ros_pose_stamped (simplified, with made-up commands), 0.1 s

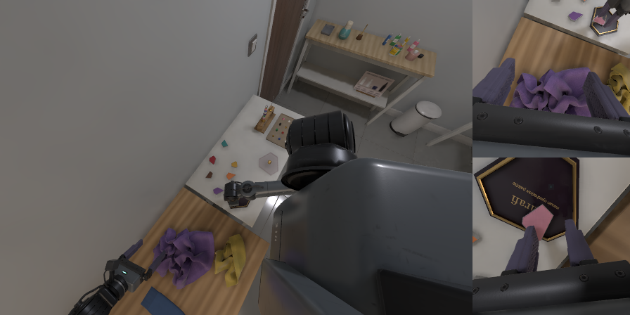R 217 -214 51, 0 0 -100, -35 94 0, 38. L 481 66 266, -15 -69 -71, -98 18 3, 94. Base. Camera 171 -59 961, 8 -41 -91, -98 -18 0
right_pose: {position: {x: 0.2172, y: -0.2138, z: 0.0510}, orientation: {x: 0.175, y: -0.985, z: 0.001, w: 0.003}}
right_gripper: {position: 0.0383}
left_pose: {position: {x: 0.4808, y: 0.0655, z: 0.2657}, orientation: {x: 0.594, y: -0.707, z: 0.235, w: 0.303}}
left_gripper: {position: 0.0940}
base: {forward: 0.0000, left: 0.0000, turn_left: 0.000}

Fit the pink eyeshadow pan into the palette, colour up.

right_pose: {position: {x: 0.2164, y: -0.2258, z: 0.0526}, orientation: {x: 0.311, y: -0.950, z: 0.002, w: 0.002}}
right_gripper: {position: 0.0563}
left_pose: {position: {x: 0.4810, y: 0.0650, z: 0.2659}, orientation: {x: 0.594, y: -0.707, z: 0.236, w: 0.303}}
base: {forward: -0.0001, left: -0.0002, turn_left: 0.000}
